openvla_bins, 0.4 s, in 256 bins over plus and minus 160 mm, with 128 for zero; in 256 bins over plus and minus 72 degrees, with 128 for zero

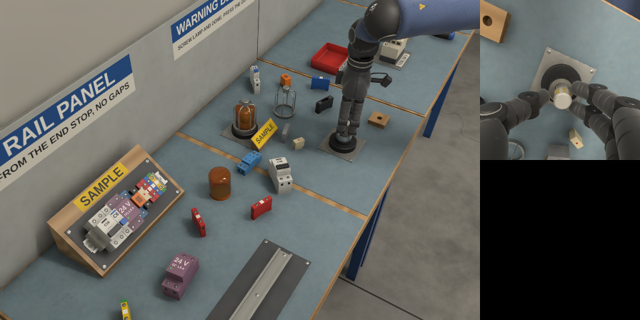R 288 -101 1277, -1 72 69, -21 67 -71, 27, tips 0 -25 177, 15 24 178, -15 24 178. Base. Camera 903, 0 -71 -70

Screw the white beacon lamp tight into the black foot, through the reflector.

126 128 128 129 72 74 44 128 128 128 128 128 128 128 128 128 128 128 128
